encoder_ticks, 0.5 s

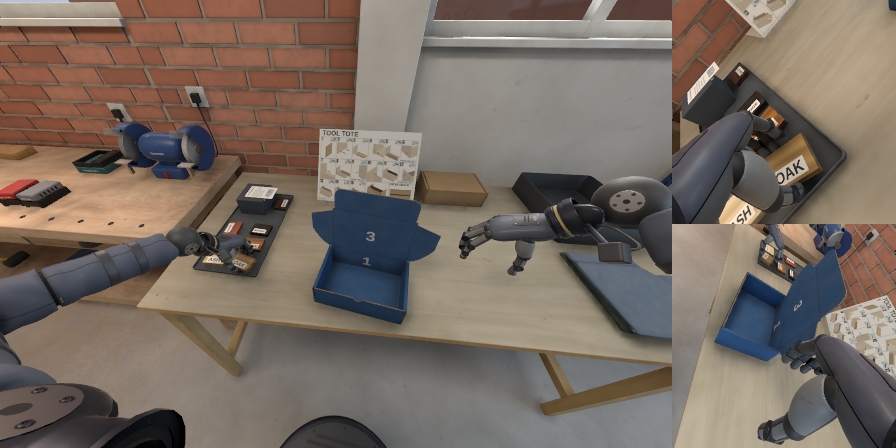R joints 63 63 -53 104 102 -74 -36, 498 -252 218, 0 0 -100, 33 95 0, 80, tips 15 -1 125, 21 94 126, 4 94 126, -13 95 122, -28 96 107. L joints 34 75 -56 98 65 -35 15, 515 411 22, 0 0 -100, -98 22 0, 47, tips 15 -17 124, 21 -79 125, 4 -79 125, -12 -79 122, -27 -77 110. Torso joints 718. Base. Head 11 43. Camera 132 17 615, 72 14 -68, 20 -98 0
2767,2768,1446,3227,3213,1201,1641,80,15,-1,125,21,94,126,4,94,126,-13,95,122,-28,96,107,2435,2898,1414,3163,2785,1645,2216,47,15,-17,124,21,-79,125,4,-79,125,-12,-79,122,-27,-77,110,718,0,0,2048,2178,2538

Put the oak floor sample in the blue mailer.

2767,2767,1446,3225,3213,1200,1640,79,15,-1,125,21,94,126,4,94,126,-13,94,122,-28,95,107,2497,2910,1461,3289,2739,1496,2339,32,16,-35,121,21,-70,124,4,-74,124,-12,-77,122,-27,-76,110,718,0,0,2048,2178,2538
